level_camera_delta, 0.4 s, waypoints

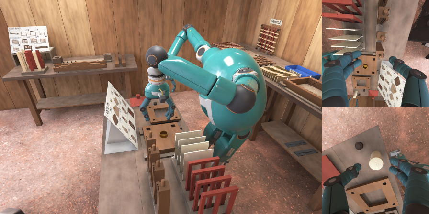R 52 713 1411, -1 100 1, 99 1 -12, 65, tips 0 -42 145, 12 41 147, -12 41 147. L -14 432 624, 0 100 0, -98 0 -21, 64, tips 0 41 146, 12 -40 147, -12 -40 147. Base. Camera 766, 0 53 85, 100 1 0

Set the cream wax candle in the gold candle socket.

R500510496500500500480t500512500i500488500m500488500 L501500499500500500501t500500500i500499500m500499500 B500500500
